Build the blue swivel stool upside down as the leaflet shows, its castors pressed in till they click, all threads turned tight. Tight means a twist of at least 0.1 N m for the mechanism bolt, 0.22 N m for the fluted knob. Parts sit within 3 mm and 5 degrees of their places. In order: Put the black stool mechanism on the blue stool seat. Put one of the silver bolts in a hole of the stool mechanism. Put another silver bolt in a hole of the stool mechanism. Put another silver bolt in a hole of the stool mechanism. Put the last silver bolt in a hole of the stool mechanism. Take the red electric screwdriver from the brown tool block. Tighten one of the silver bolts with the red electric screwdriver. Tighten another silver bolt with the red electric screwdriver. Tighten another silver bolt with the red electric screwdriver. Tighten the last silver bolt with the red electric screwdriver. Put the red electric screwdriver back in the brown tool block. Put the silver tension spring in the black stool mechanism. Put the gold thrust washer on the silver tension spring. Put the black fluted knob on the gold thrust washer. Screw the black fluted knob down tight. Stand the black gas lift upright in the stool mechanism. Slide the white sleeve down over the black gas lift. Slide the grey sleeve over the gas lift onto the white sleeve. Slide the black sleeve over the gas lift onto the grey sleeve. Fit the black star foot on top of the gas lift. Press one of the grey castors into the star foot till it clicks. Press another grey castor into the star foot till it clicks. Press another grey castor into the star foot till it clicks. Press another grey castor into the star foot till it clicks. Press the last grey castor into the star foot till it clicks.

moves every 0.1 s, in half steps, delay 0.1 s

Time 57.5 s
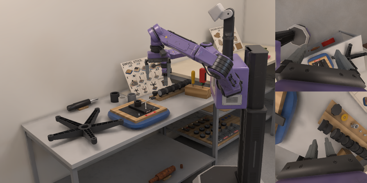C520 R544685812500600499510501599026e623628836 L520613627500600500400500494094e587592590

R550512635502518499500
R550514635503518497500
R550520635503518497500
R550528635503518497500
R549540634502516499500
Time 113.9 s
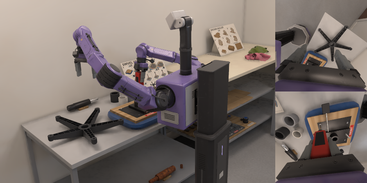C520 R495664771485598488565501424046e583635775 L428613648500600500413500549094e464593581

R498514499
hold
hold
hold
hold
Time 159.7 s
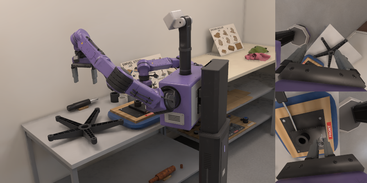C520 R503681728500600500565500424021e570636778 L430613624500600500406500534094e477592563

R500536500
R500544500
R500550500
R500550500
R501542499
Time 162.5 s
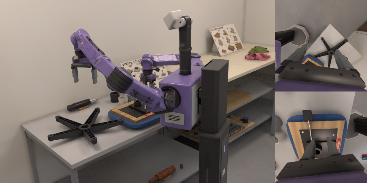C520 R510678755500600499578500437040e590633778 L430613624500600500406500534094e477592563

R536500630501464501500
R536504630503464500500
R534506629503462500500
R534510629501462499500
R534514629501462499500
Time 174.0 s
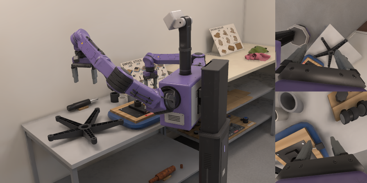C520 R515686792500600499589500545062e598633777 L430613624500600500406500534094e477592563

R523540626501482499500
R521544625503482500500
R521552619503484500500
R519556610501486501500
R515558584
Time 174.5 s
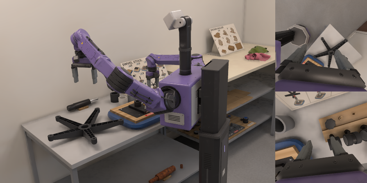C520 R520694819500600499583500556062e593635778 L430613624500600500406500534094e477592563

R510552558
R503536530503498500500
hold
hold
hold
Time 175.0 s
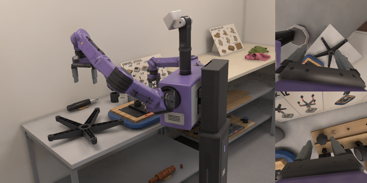C520 R522703831500600499580500559062e586638779 L430613624500600500406500534094e477592563

hold
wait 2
R504506498
R507512498
R507522498501498501500
R504528498
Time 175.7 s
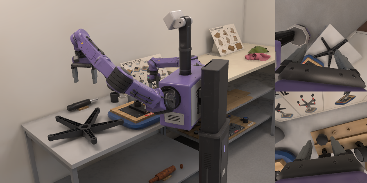C520 R523704831500600500580500559062e587638779 L430613624500600500406500534094e477592563

R503534500
R501534499
R500524500
R500514500
hold
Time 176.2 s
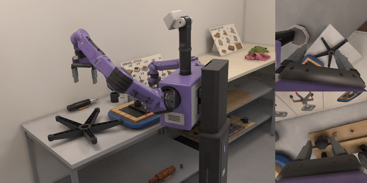C520 R523710831500600500580500560062e587640779 L430613624500600500406500534094e477592563

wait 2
R500500500500500500460
R500500500500500500460
R500500500500500500460
hold
R500498500500500500460
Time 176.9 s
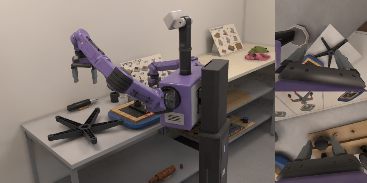C520 R523712831500600500580500560047e587640779 L430613624500600500406500534094e477592563

R500498500500500500490
R500498500500500500490
R500500500500500500490
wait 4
R500480500
R498456496
R496422483500492500500
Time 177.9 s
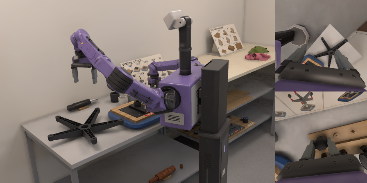C520 R523711831500600500580500560041e587640779 L430613624500600500406500534094e477592563

R494402468500480500500
R490394442500462500500
R485402421499448499500
R481416402499436499500
R479430389499430499500
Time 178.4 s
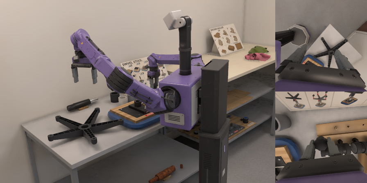C520 R522694825499600501571500570041e593634778 L430613624500600500406500534094e477592563

R477442379499428499500
R476452375499428499500
R476462372497428500500e506500500
R474470371497426500500
R475476369497426500500
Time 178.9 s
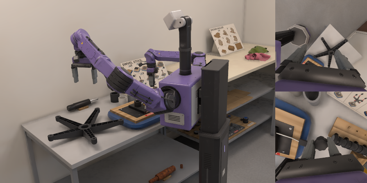C520 R517681801500600501528499596041e598632777 L430613624500600500406500534094e477592563

R474480368499426499500
R472484367499426499500
R472488367499426499500
R474492365499426501500
R475496367499428501500
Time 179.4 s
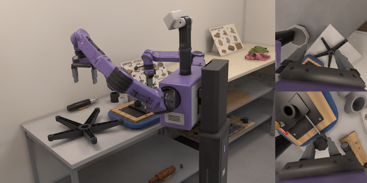C520 R511676771500600500470500595041e594630778 L430613624500600500406500534094e477592563

R474502365499428501500
R472506367499430499500
R473514370499438499500e424494501
R474520374499450499500
R481526396499468501500
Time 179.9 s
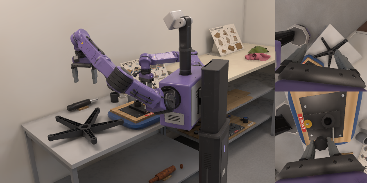C520 R506676744500600501427499568041e582627778 L430613624500600500406500534094e477592563

R486526423499482501500
R494520456
R496512480
hold
R499502499
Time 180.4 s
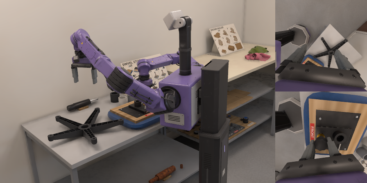C520 R503680728499600500418499557041e571628777 L430613624500600500406500534094e477592563

hold
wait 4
R503500500
R503504500
R503508500
R501514501499500499500
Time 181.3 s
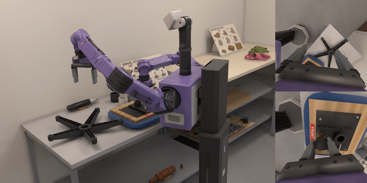C520 R503681728499600500418499557041e571628777 L430613624500600500406500534094e477593563

R500518500
R500518500
R500514500
hold
hold
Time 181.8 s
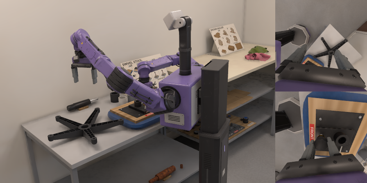C520 R503684728500600500418500557041e571629777 L430613624500600500406500534094e477593563

R500500500500548500500
R500502500500596500500
R500502500500634500500e500522503
R500502500499646499500
R500502500499648499500
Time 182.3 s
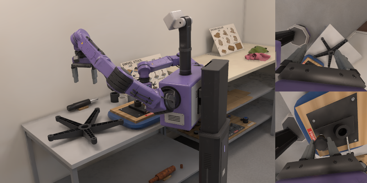C520 R503684728500600500458500591041e571630778 L430613624500600500406500534094e477593563

R500502500499650499500
R500502500499648499500
R500502500499648499500e499524501
R500502500499648499500
R500502500499648499500
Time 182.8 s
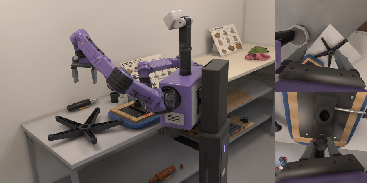C520 R503684728500600500552500585041e571635778 L430613624500600500406500534094e477592563

R500502500499650499500
R500502500500648500500e500530500
R500502500500648500500
R500502500500648500500
R500502500500650500500
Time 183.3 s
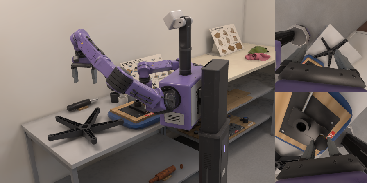C520 R503684728500600500599500483041e570640778 L430613624500600500406500534094e477592563

R500502500500650500500
R501502501500648500500
R501502501500646500500
R501502501500632500500e494544492
R500500500500618500500e486588479
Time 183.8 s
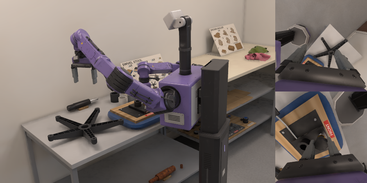C520 R503684728500600500531500405041e570645777 L430613624500600500406500534094e477592563

R500502500500600500500
R501502499497570500500
hold
hold
hold
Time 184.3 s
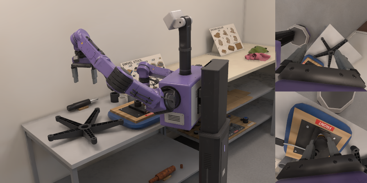C520 R503684728500600500475500403041e567661773 L430613624500600500406500534094e477592563

hold
R501502499499498501515
hold
hold
hold
R500498500500488500500
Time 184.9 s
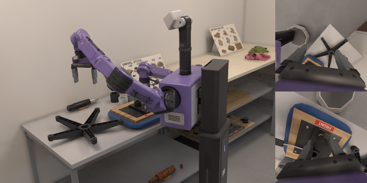C520 R503685728500600500475500403056e568662772 L430613624500600500406500534094e477592563

R500498500500448500500
R499500501500404500500
R500500500500372500500
R500500500500360500500e502468510
R500498500500356500500
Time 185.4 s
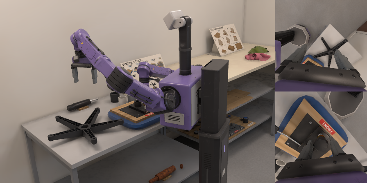C520 R503685728500600500519500402056e568658774 L430613624500600500406500534094e477592563

R500500500500356500500
R500500500500356503500
R500500500499358501500
R500498500500358500500
R500498500500358500500e505472507
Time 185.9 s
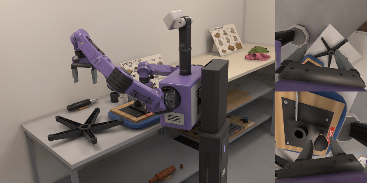C520 R503685728500600499595500468056e569651776 L430613624500600500406500534094e477592563

R500500500501356501500
R500500500499356501500
R500500500500356500500
R500500500500356500500
R500500500501356501500e503476503
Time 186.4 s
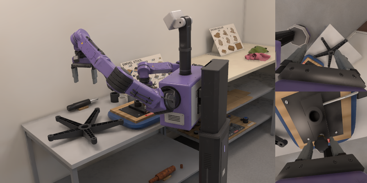C520 R503685728500600500574500567056e570644777 L430613624500600500406500534094e477592563

R500500500499356501500
R500500500499358501500
R500498500500358500500
R500498500500356500500e501478501
R500498500500356500500
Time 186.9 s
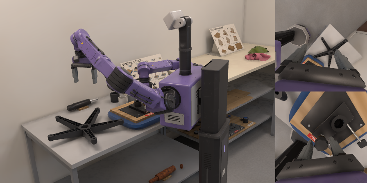C520 R503685728500600500479500598056e571639778 L430613624500600500406500534094e477592563

R500500500499356501500
R500500500499356501500
R500500500500356500500e500482500
R500500500501356501500
R500500500500358500500
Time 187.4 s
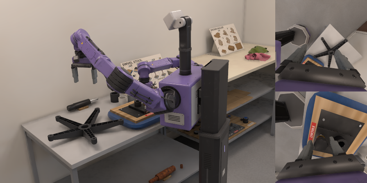C520 R503685728500600499404500529056e571634778 L430613624500600500406500534094e477592563

R500500500500368500500
R501500501500408500500
hold
R501500499
hold
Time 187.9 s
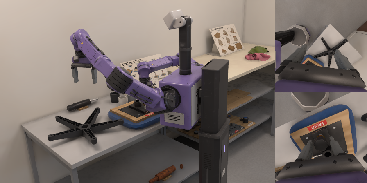C520 R503685728500600500414500450056e571630778 L430613624500600500406500534094e477592563

R500498500500500500500
hold
hold
R500500500500500500460
R500500500500500500460
R500500500500500500460
